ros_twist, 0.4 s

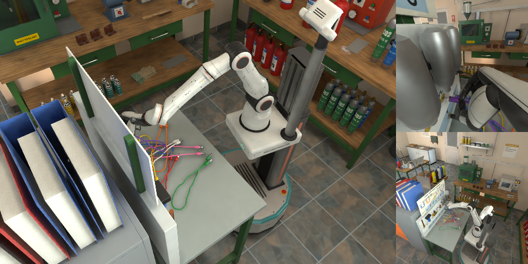R 782 -90 191, 60 9 -80, 15 -99 0, 0, tips 23 53 156, 26 74 157, 10 64 89, -15 61 79, -31 59 72. Base. Camera 831 953 1409, -26 -58 -77, -92 39 1

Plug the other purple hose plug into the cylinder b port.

twist: {linear: {x: 0.010, y: 0.002, z: 0.000}, angular: {x: 0.00, y: 0.00, z: 0.00}}
gripper: {position: 0.000}
thumb: {thumb_x: 0.000, thumb_y: 0.000, thumb_z: 0.000}
index: {index_x: 0.000, index_y: 0.000, index_z: 0.000}
middle: {middle_x: 0.000, middle_y: 0.000, middle_z: 0.000}
ring: {ring_x: 0.000, ring_y: 0.000, ring_z: 0.000}
little: {little_x: 0.000, little_y: 0.000, little_z: 0.000}
cmd_vel: {linear: {x: 0.000, y: 0.000}, angular: {z: 0.000}}
